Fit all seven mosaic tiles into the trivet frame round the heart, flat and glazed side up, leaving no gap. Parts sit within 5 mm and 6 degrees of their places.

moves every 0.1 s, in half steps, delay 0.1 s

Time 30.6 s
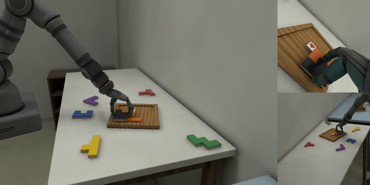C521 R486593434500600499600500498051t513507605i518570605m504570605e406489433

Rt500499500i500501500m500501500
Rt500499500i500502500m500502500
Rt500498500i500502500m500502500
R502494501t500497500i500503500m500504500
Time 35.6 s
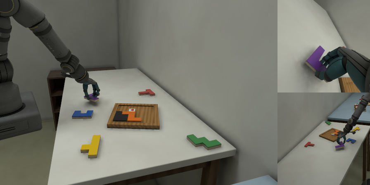C521 R445591478500600500562500579023t513522604i518557605m503558605e399485415

R598484444504568501500
R603494441504572501500
R603498441504574501500e516506556
R603502441502574501500e529514547
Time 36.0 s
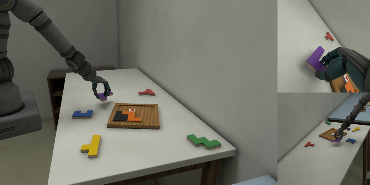C521 R459587471499600502584499555023t513522604i518557605m503558605e396483423

R599508442501570503500e543520531
R584512447501560503500
R564514458501548503500
R540512475500530500500
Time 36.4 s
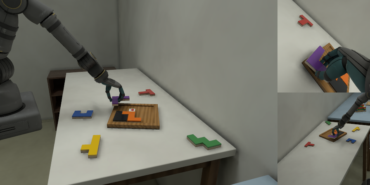C521 R478588460500600505599500510023t513522604i518557605m503558605e402486429

R521508488
hold
hold
hold
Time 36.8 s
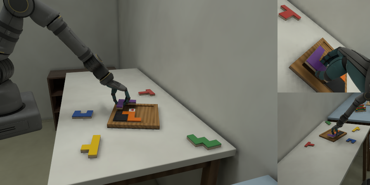C521 R483590457500600505600500497023t513522604i518557605m503558605e406488430

hold
R498500499499502497500
R497500501497504497500
R497504501
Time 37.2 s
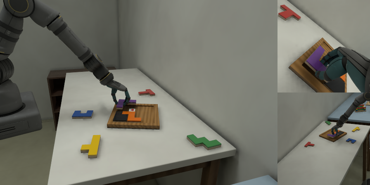C521 R483590457501600505600499497023t513522604i518557605m503558605e406488430

R499508502
R500512500
R500512500
R501510498
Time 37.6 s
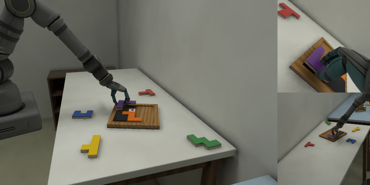C521 R483591457502600504600498495023t513522604i518557605m503558605e406488431

R501508496500498500500
R501508496
R501508498
R500508500
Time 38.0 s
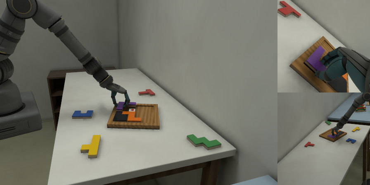C521 R483593456502600504600498496023t513522604i518557605m503558605e407489431

R499506502
R499504502
hold
hold
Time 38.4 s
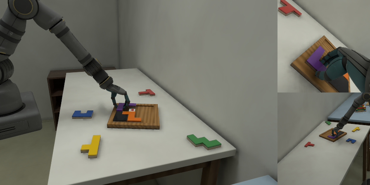C521 R483594457502600504600498496023t513522604i518557605m503558605e408490432

hold
R500500500500498500500t500506499i500496499m500497499
Rt501500500i500499500m500499500
Rt500499500i500501500m500501500
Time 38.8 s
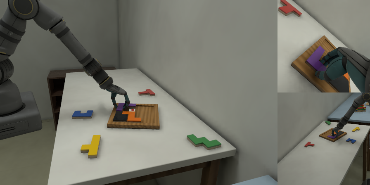C521 R483595457502600504600498496023t513522604i518557605m503558605e408490432

R500498500t500498500i500502500m500502500
R500492500t500498500i500502500m500503500
R500482500t500497500i500503500m500503500
R500464500i500502500
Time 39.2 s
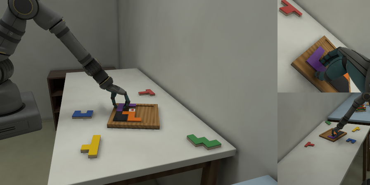C521 R483595457502600504600498497027t513520604i518559605m503559605e408490431

R500452500t500498500
R500446500
R500454500500498500500t500499500
R501470498
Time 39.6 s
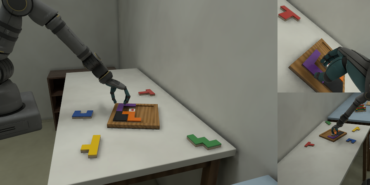C521 R483587457502600504600498497032t513518604i518561605m503562605e403487430

hold
R500496500
R500498500
hold
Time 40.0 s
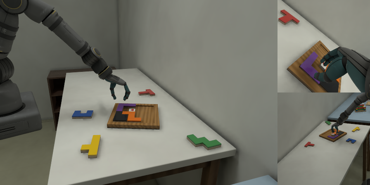C521 R483583457502600504600498498032t513517604i518561605m503562605e401486429

hold
B500500499
B500503490
B501509473
B503516455
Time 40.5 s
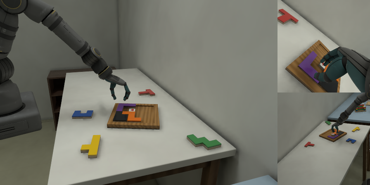C521 R483583456502600504600498497032t513517604i518561605m503562605e401485429

B504520443
B504521437
B503520440
B502517449
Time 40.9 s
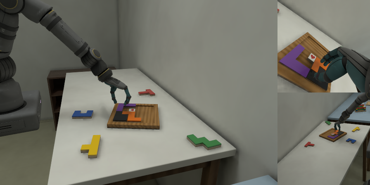C521 R485583444503600503598498482032t513517604i518561605m503562605e400485429

B502512465
B501505484
hold
hold
